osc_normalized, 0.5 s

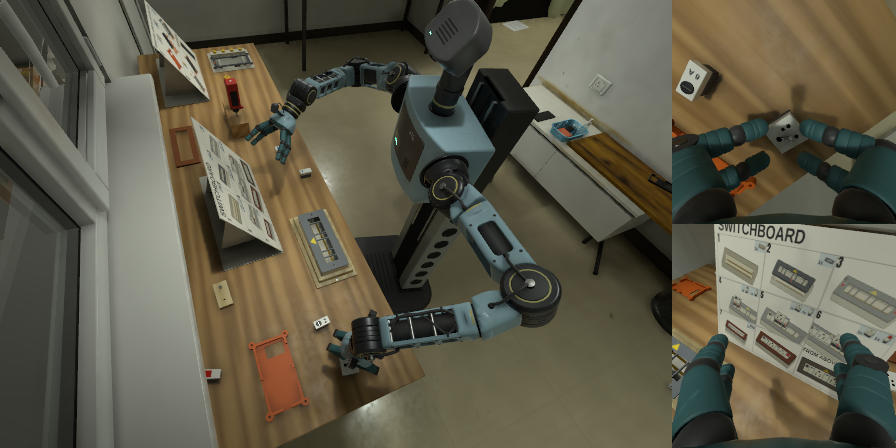R 520 -139 200, 59 60 -53, 71 -70 0, 112, tips 19 -66 131, 19 66 131, -19 66 131, -19 -66 131. L 317 495 61, 0 -7 -100, -85 52 -4, 26, tips 19 21 109, 19 -21 110, -19 -21 109, -19 21 110. Base. Camera 462 680 933, -15 -56 -81, -99 13 9

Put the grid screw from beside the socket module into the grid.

[0.000, 0.000, 0.000, 0.000, 0.000, 0.000, -1.00, 0.000, 0.000, 0.000, 0.000, 0.000, 0.000, 0.000, 0.000, 0.000, 0.000, 0.000, 0.000, -0.007, 0.005, -0.101, 0.001, -0.008, -0.031, 0.53, 0.000, 0.000, 0.000, 0.000, 0.001, -0.007, 0.000, 0.000, 0.000, 0.000, 0.000, 0.000, 0.000, 0.000, 0.000]
